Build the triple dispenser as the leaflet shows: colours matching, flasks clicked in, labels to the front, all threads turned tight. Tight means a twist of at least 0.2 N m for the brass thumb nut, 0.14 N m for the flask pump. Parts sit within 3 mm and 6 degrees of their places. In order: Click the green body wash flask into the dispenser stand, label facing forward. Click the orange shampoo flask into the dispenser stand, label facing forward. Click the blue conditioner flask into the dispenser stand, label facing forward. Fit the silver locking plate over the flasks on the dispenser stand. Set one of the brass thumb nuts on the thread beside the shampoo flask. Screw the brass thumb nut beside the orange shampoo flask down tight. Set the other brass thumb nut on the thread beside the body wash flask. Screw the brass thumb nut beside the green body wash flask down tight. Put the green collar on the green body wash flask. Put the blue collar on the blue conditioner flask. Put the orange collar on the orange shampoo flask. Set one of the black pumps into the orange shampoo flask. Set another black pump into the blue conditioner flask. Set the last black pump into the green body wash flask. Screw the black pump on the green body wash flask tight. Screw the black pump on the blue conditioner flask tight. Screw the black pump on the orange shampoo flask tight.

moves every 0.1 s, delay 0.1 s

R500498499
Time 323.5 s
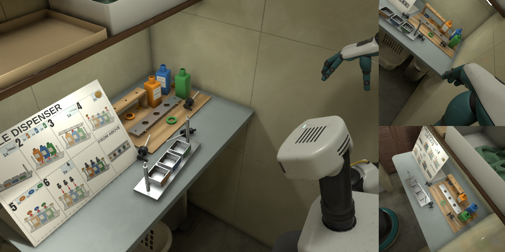C539 R616624454500600500414500551096t515488623i521606624m504606625r487607622l472604602e680637415

B504502506
B513508520
B525516537
B535524552
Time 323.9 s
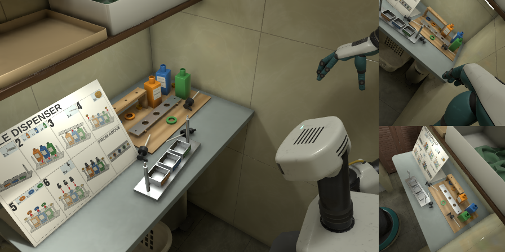C539 R610624455499600500412499548096t515488623i521606624m504606625r487607622l472604602e676637417

B540527559
B540527560
B535524553
B526518540
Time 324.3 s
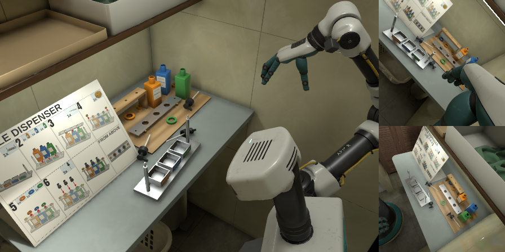C539 R567624451501600500405501532096t515488623i521606624m504606625r487607622l472604602e643636425

B514509522
hold
hold
R501499499
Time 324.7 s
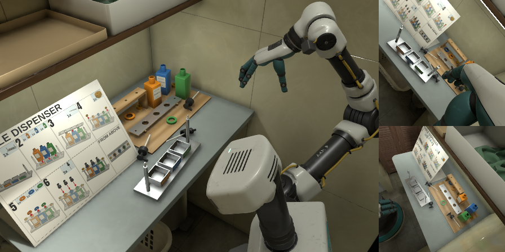C539 R556624449500600500404500526096t515488623i521606624m504606625r487607622l472604602e627638428

hold
hold
hold
hold
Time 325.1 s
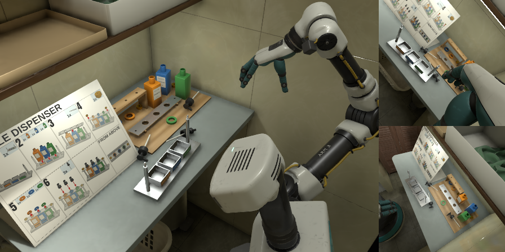C539 R556624449500600500404500526096t515488623i521606624m504606625r487607622l472604602e628637428

hold
R501497498
R501494498e500498504
R501490498e502494505
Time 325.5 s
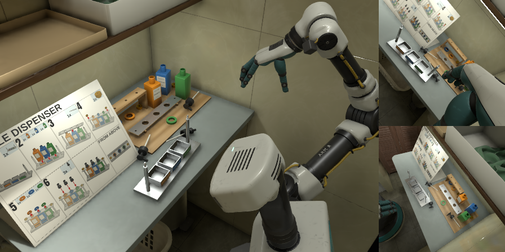C539 R556624449500600500404500526096t515488623i521606624m504606625r487607622l472604602e628637428

R502486498e503491507
R502483498e503487508
R502479498500500501500e504484509
R501476498e504479508
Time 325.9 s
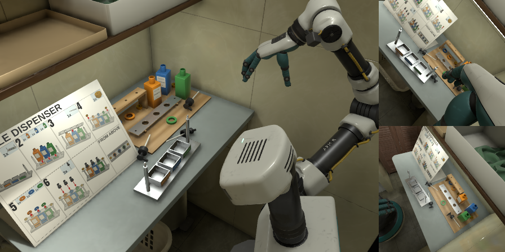C539 R557618448500600500404500526096t515488623i521606624m504606625r487607622l472604602e629631428

R500474498e504475504
R500472499e504472501
R500475499e504476504
R500478498e503481507
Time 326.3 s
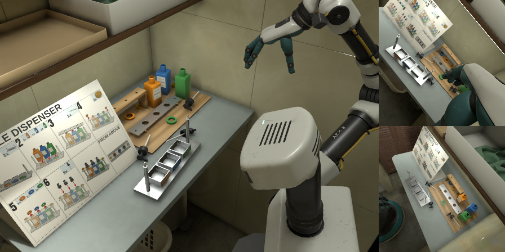C539 R557607448499600500404499526096t515488623i521606624m504606625r487607622l472604602e632620428

R499478499e504479506
R499478499e503480506
R499478498e503480506
R499479498e503481507
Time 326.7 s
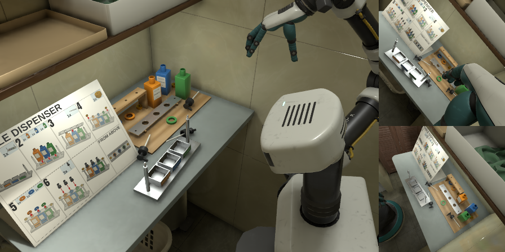C539 R558599448499600500404499526096t515488623i521606624m504606625r487607622l472604602e633610429

R499477499e503479506
R499478499e502480507
R499479499e502481507
R498479499e502482506
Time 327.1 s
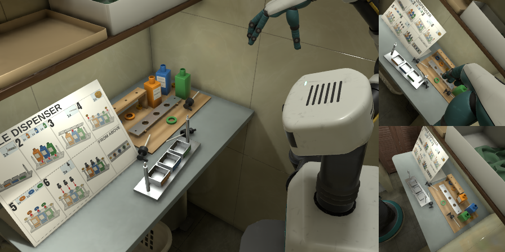C539 R558590448499600500404499526096t515488623i521606624m504606625r487607622l472604602e635600429

R498478499e502481505
R498477498e502478503
R498477498e502478503
R499478499e502480505
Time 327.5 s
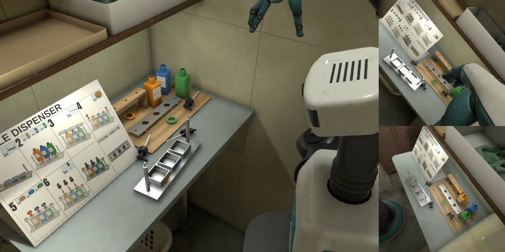C539 R557581448499600500404499526096t515488623i521606624m504606625r487607622l472604602e636590429

R498479499e501481506
R498479499e501481506
R498479499e501481506
R498479499e501481506
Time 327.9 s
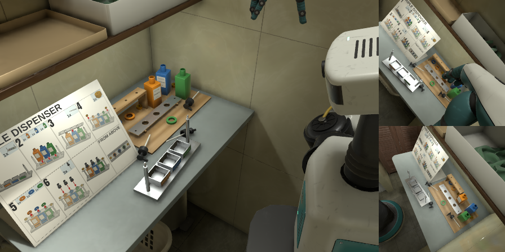C539 R557573448499600500404499526096t515488623i521606624m504606625r487607622l472604602e638580429

R497479499e500481505
R497478499e501479503
R497478499e501480503
R498479499e500482505
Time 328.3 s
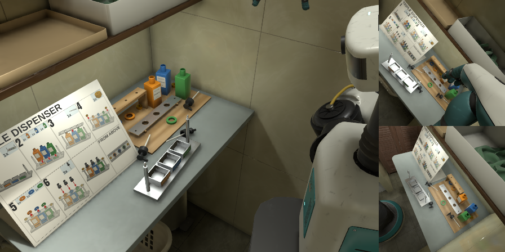C539 R557564448499600500404499526096t515488623i521606624m504606625r487607622l472604602e638570429

R498480499e500484507
R498480499e500483506
R497480499500500499500e500481504
R497479499e500481504
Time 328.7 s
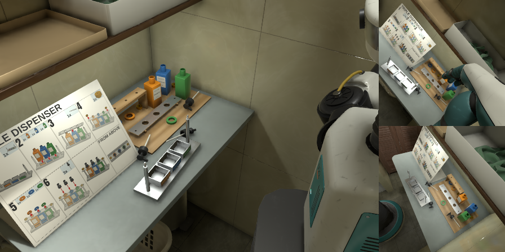C539 R557557449499600500404499526096t515488623i521606624m504606625r487607622l472604602e639562430

R497478498e500481505
R497478498e500483507
R498477499e499482507
R498478499e499483507
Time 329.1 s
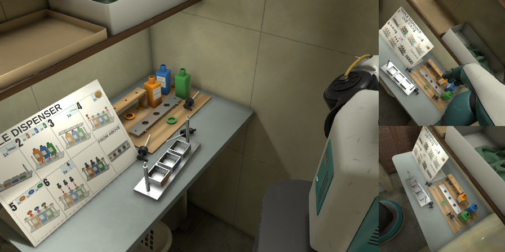C539 R557548448500600500404500526096t515488623i521606624m504606625r487607622l472604602e639552429

R497478499e499483506
R497481499e498486509
R497483499e498491512
R498487499e498495512
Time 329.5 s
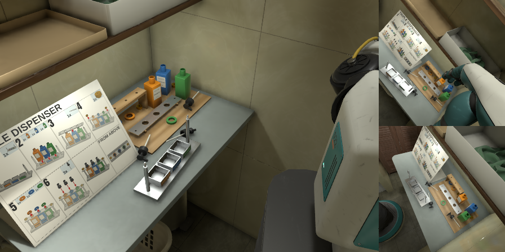C539 R557540449500600500404500526096t515488623i521606624m504606625r487607622l472604602e640543430

R498490499e498497508
Re499500504
hold
hold
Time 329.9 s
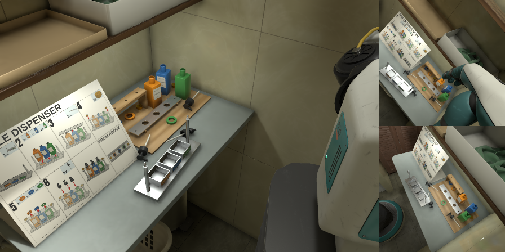C539 R557537449500600500404500526096t515488623i521606624m504606625r487607622l472604602e639540433

hold
hold
hold
R497498499
R495499501501500499500
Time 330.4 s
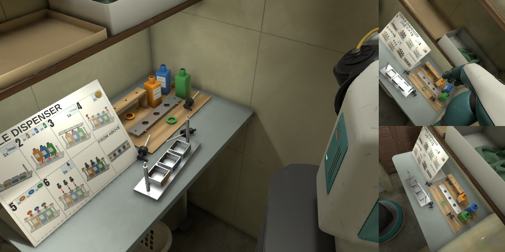C539 R557537449500600500404500526096t515488623i521606624m504606625r487607622l472604602e639540432

R492502504
R488505507501501498500
R483508511501501498500
R479512514501501497500
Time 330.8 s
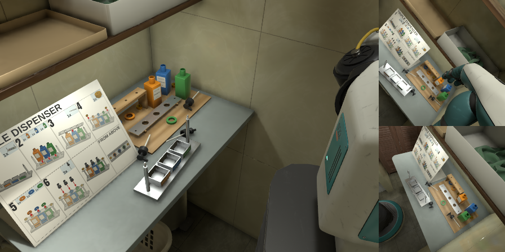C539 R554539451501600501404501527096t515488623i521606624m504606625r487607622l472604602e637541434

R474516516502501497500
R471519517502501497500
R468522518503501497500
R466526518503502497500
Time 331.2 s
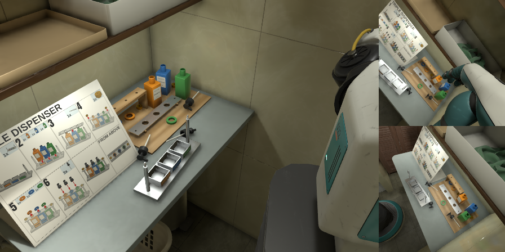C539 R544547459506600502404505528096t515488623i521606624m504606625r487607622l472604602e630543443

R464531518503502497500
R462536517503502497500
R460540516503502498500
R459544513503502499500
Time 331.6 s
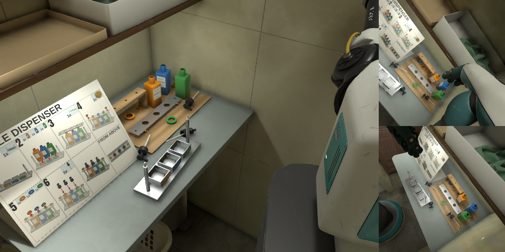C539 R530562468511599506405509531096t515488623i521606624m504606625r487607622l472604602e618551453

R460547510502502499500e466543520
R462551507502502500500e466546517
R464552504502503501500e469550512
R468554500501503501500e473553508
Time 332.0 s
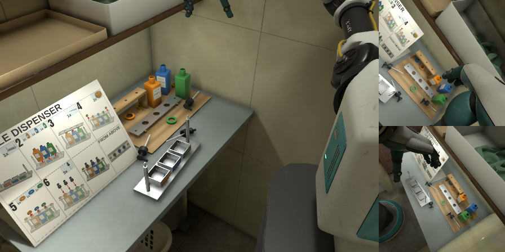C539 R514583472512599508407509535096t515488623i521606624m504606625r487607622l472604602e605567462

R472554497501504502500e476552503
R475555493500504502500e481556499
R479554490500505503500e486555493
R484551489500505503500
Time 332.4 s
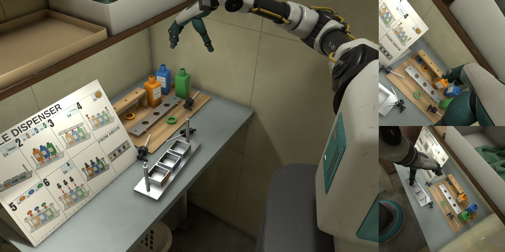C539 R503607471510599507409506540096t515488623i521606624m504606625r487607622l472604602e594590463

R488551487499506503500
R492547486499507503500
R496543485499507503500
R499540485499507503500
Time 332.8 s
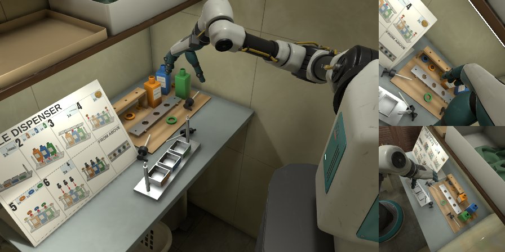C539 R499628467506600505413503548096t515488623i521606624m504606625r487607622l472604602e590612457

R502535485498507503500
R504530486498507503500
R504527487499506502500
R505523488499506501500
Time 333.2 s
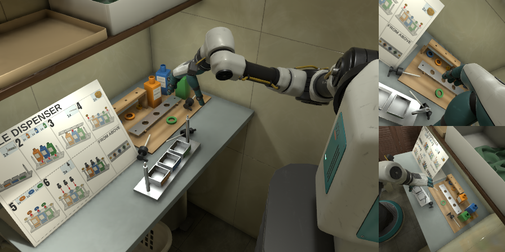C539 R500643461502600502418500557096t515488623i521606624m504606625r487607622l472604602e593626449

R505519489499505501500
R504514492499504501500
R503510493500503501500
R502506495500503501500
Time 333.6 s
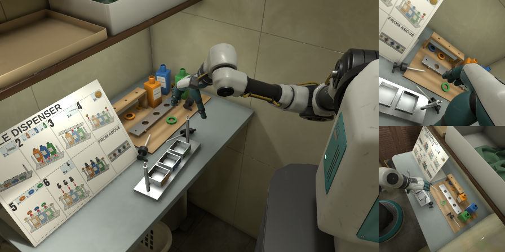C539 R502651458500600500422500562096t515488623i521606624m504606625r487607622l472604602e595635441

hold
R500500498
hold
hold
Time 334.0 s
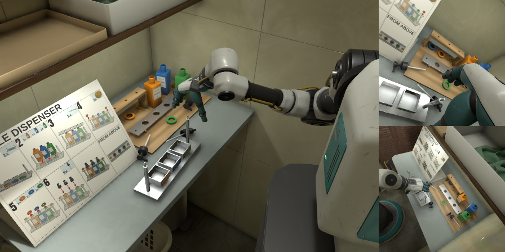C539 R503652457499600500423499564096t515488623i521606624m504606625r487607622l472604602e596637439

hold
hold
R498498498
R498497497
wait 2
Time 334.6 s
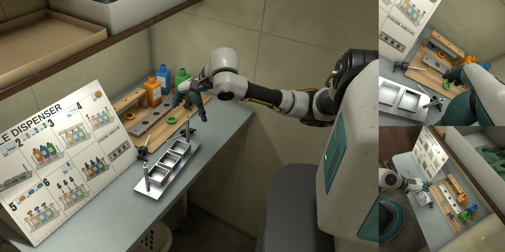C539 R502652456499600500423499564096t515488623i521606624m504606625r487607622l472604602e595638438

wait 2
Rr500498500
Ri501500500m501500500r500475500l501490505
Ri502500500m502500500r501445484l504460505
Ri502500500r502442458l507438483
Rr502465448l506451456
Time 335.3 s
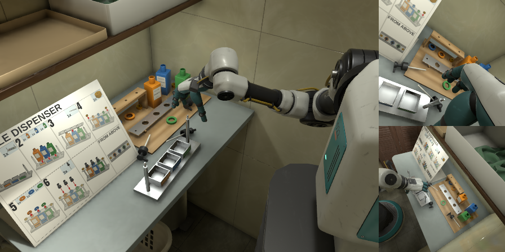C539 R502652456499600500423499564096t515488623i522605624m505606625r488575619l473587609e595638438

Rr501490464l503479458
Rl500499479
Rl500500494
Rt500506501i500491501m500493500l500500495
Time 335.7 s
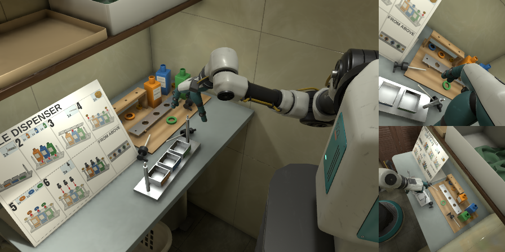C539 R502652456499600500423499564096t515488623i523606624m506606625r490540568l479538566e595638438

Rt500512501i500485501m500488500
Rt500513501i501487500m500488500
Rt500512500i501489500m500488500
Rt500513500i500488500m500488500
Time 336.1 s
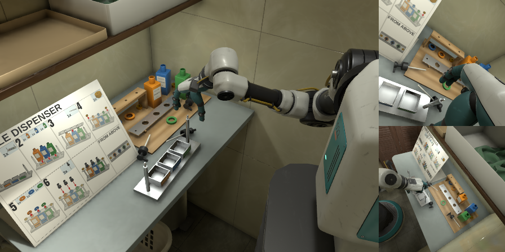C539 R502652456499600500423499564079t515499624i523591625m506595625r490540566l478539560e595638438

Rt500513500i500488500m500488500
Rt500512500i500495500m500488500
Rt500503500i500495500m500495500
Rt500502500i500497500m501496500
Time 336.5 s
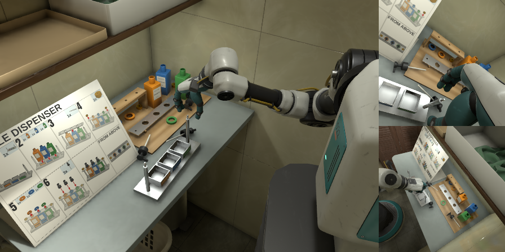C539 R502652456499600500423499564050t515515624i524578625m506580625r490540566l478539560e595638438

Rt500499500i500499500m500499500
Rt501513498i499494499m500493498r500500498l501501499
Rt500501500i500499500m500499500r501500500l501500500
Rt501513498i499494499m500494499r500500498l500500499
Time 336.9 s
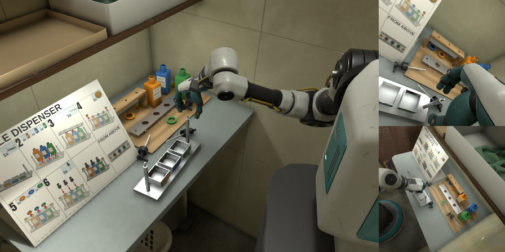C539 R502652456499600500423499564041t515519624i524575625m506575625r490540566l478539559e595638438

Rt499496501i500503501m500502501r500500501l500500501
hold
Rr500500501
hold
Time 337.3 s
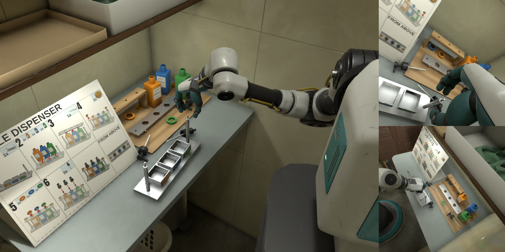C539 R502652456499600500423499564039t515521624i523575626m506574625r490540566l478539560e595638438

B501499501
B506492507
B514481517
B523469527
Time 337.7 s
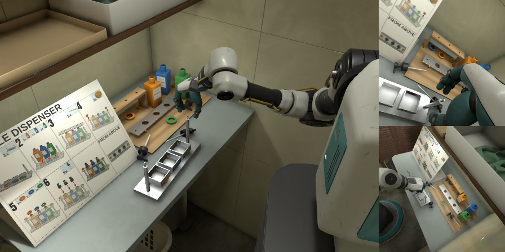C539 R501651456499600501423499563042t515518625i523576626m506575625r490540566l478539560e594638440

B531460535
B534457538
B533457537
B527463532
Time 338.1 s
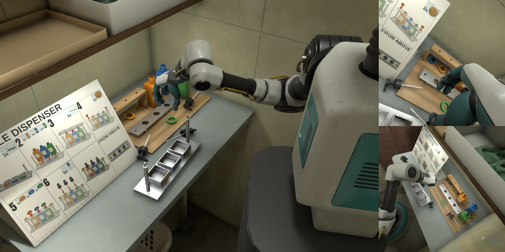C539 R482652468499600500417499556042t515518625i523576626m506575625r490540566l478539560e575638459

R502495492 B520474524
B511486513
hold
hold
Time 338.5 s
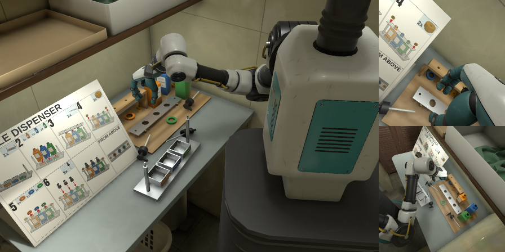C539 R466653475500600500413500550042t515518625i523576626m506575625r490540566l478539560e561639472

hold
hold
hold
hold
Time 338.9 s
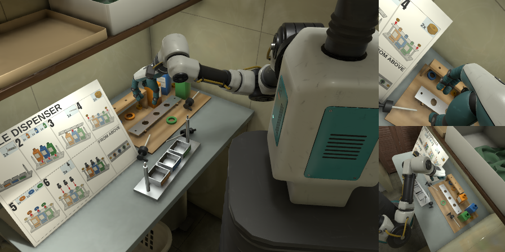C539 R468651473499600500413499549042t515518625i523576626m506575625r490540566l478539560e561638472

hold
hold
hold
hold
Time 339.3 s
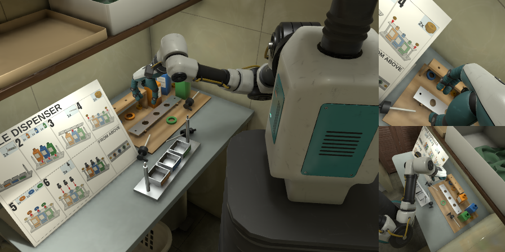C539 R467652474500600500413500550042t515518625i523576626m506575625r490540566l478539560e561638472

R502500505500505499500
R505501512501510498500
R508501519502516497500
R510502524502522497500
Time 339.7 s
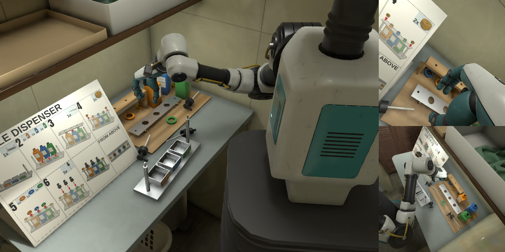C539 R468652477501600500417500555042t515518625i523576626m506575625r490540566l478539560e562637473

R511502529502526497500
R512502531503527498500
R513502532504528498500
R513503532505529499500
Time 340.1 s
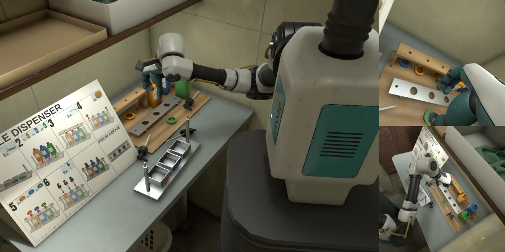C539 R473654489505600502441501581042t515518625i523576626m506575625r490540566l478539560e560637473

R513503532505529500500
R513503532506528501500
R512503532507528501500
R512503532507527502500
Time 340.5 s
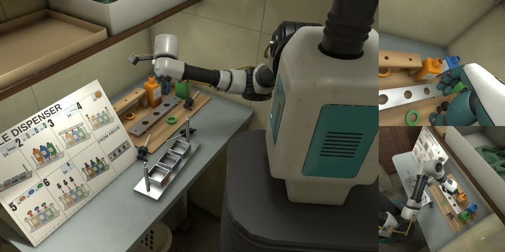C539 R479655503507600506479495598042t515518625i523576626m506575625r490540566l478539560e557638472

R512503532508527502500
R512503533509527502500
R512503533510527502500
R512502533510527502500
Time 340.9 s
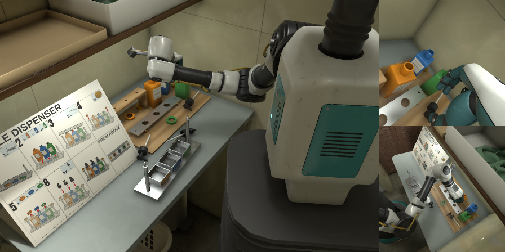C539 R485657517508599514519485597042t515518625i523576626m506575625r490540566l478539560e552638471

R512502533509527502500
R512502533508527502500
R511502531506525502500
R510501526504523503500
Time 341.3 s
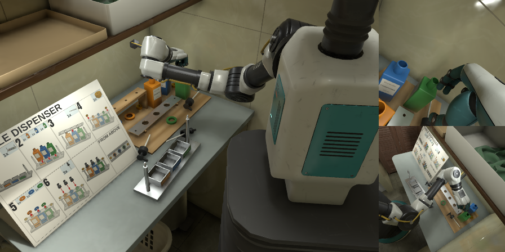C539 R490659532512597522555475580042t515518625i523576626m506575625r490540566l478539560e543637470

R509500521502520503500
R508500516500518503500
R506500511499514503500
R505499508498511504500
